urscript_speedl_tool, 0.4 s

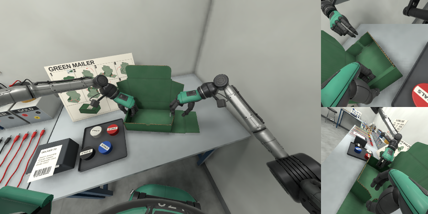R 83 413 327, -24 97 -8, -97 -23 10, 34, tips 15 22 124, 23 71 125, 6 71 126, -9 40 65, -22 39 60. L -178 469 365, -7 100 1, -99 -7 8, 3, tips 13 -38 124, 20 -56 124, 1 -56 123, -10 -43 55, -22 -42 51. Base. Head 8 42. Camera 509, -1 75 67, 100 2 0

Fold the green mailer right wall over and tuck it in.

speedl(in_tool([-0.007, -0.203, -0.012, -0.35, -0.37, -0.03]), a=5) # right
rq_move(164) # right
set_thumb([0.000, 0.000, 0.000]) # right
set_index([0.000, 0.000, 0.000]) # right
set_middle([0.000, 0.000, 0.000]) # right
set_ring([0.000, 0.000, 0.000]) # right
set_little([0.000, 0.000, 0.000]) # right
speedl(in_tool([-0.001, 0.001, 0.001, 0.18, -0.01, -0.01]), a=5) # left
rq_move(255) # left
set_thumb([0.000, 0.000, 0.000]) # left
set_index([0.000, 0.000, 0.000]) # left
set_middle([0.000, 0.000, 0.000]) # left
set_ring([0.000, 0.000, 0.000]) # left
set_little([0.000, 0.000, 0.000]) # left
set_base([0.000, 0.000, 0.000])
set_head([0.00, 0.00])
